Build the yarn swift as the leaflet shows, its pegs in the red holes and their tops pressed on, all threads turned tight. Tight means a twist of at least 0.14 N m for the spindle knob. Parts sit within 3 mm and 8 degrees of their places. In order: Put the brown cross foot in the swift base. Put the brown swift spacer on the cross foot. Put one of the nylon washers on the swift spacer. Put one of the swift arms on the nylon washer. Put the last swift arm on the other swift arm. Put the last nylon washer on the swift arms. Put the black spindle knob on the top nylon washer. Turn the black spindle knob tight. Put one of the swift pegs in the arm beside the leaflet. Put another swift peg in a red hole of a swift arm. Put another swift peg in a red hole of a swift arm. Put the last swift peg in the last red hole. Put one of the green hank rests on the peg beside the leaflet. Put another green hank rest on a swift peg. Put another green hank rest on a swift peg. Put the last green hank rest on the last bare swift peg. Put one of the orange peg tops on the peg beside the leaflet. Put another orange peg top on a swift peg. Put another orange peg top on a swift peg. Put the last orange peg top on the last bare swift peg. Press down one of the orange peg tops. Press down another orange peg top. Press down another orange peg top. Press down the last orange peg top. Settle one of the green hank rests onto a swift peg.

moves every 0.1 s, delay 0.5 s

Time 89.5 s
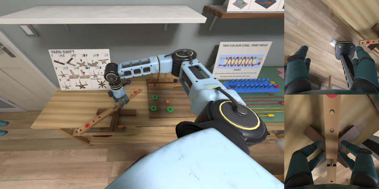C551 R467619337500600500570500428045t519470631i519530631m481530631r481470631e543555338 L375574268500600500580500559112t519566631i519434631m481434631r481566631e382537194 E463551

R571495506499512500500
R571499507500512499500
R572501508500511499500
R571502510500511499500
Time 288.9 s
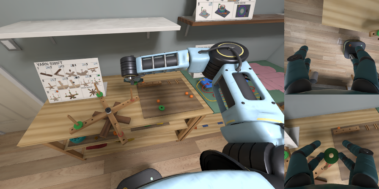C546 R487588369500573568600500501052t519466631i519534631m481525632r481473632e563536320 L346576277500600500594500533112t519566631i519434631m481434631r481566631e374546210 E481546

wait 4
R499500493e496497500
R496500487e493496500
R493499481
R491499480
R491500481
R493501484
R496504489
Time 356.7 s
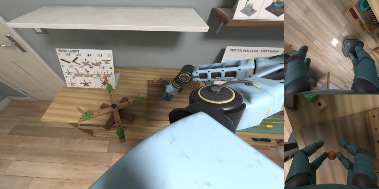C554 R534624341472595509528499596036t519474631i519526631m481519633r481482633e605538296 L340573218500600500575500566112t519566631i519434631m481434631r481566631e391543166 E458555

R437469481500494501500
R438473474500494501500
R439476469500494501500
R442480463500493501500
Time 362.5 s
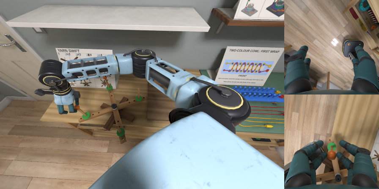C554 R411605307471596496484499599042t519471631i519529631m481522633r481479633e502559330 L340573217500600500575500566112t519566631i519434631m481434631r481566631e392543166 E458555

R504499500m500499499
R511496501
R519494503
R525492504
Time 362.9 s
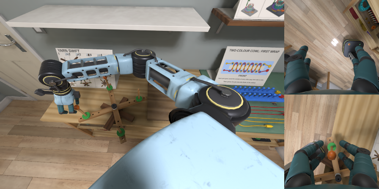C554 R411605307471596496484499599037t519473631i519526631m481527632r481473632e502559330 L340573217500600500575500566112t519566631i519434631m481434631r481566631e392543166 E458555

R526490505
R520487503
R512482502
R505475500
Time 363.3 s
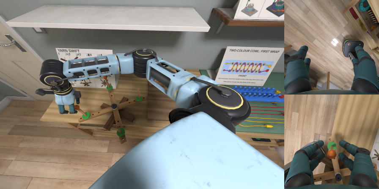C554 R414605307471595496484499599036t519473631i519526631m481526631r481474631e504558332 L340573217500600500575500566112t519566631i519434631m481434631r481566631e392543166 E458555

R503470501
R507473504499501500500
R513480511500503500500
R522490523500508501500
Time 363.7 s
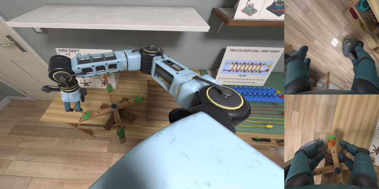C554 R420601309470595496484499599036t519473631i519526631m481526631r481474631e509557335 L340573217500600500575500566112t519566631i519434631m481434631r481566631e391543166 E458555

R529498534500514501500
R535508542499519502500
R539516544499522502500
R544523542500523501500
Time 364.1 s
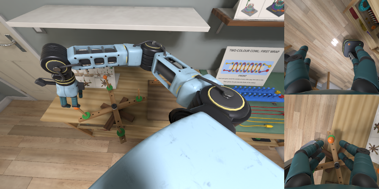C554 R422592310470595496485500599036t519473631i519526631m481526631r481474631e511553336 L340573217500600500575500566112t519566631i519434631m481434631r481566631e392543166 E458555

R548527537500523501500
R552529528500522500500
R553528519500521499500
R547523513500518498500
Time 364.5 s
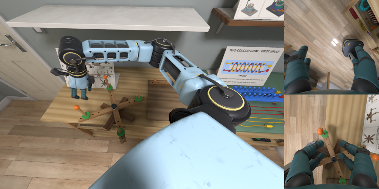C554 R432593323468595501504500600036t519473631i519526631m481526631r481474631e524555341 L340573217500600500575500566112t519566631i519434631m481434631r481566631e391543166 E458555

R539517512500516498500
R532513519499516498500
R530512529499518499500
R534512539499519499500
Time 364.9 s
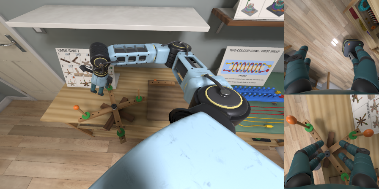C555 R449603333468594510530500595036t519473631i519526631m481526631r481474631e541558343 L340573217500600500575500566112t519566631i519434631m481434631r481566631e391543166 E458555

R540514545500520499500
R546516547500521499500
R549519544501521500500
R550521535501521500500
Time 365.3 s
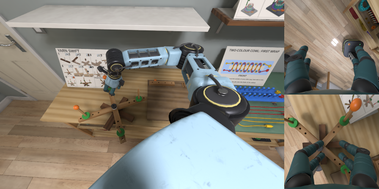C554 R460608340472595515548500588036t519473631i519526631m481526631r481474631e552559342 L340573217500600500575500566112t519566631i519434631m481434631r481566631e391543166 E458555

R547522526501521500500
R539519520500519499500
R531516521500517499500e513495494
R526515531499517499500
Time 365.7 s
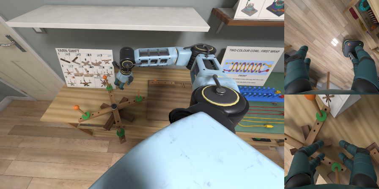C555 R474614355477595520567501574036t519473631i519526631m481526631r481474631e564559339 L340573217500600500575500566112t519566631i519434631m481434631r481566631e391543166 E458555

R528516541499517499500
R534516547499518499500
R542515549499519499500
R547514547499520500500
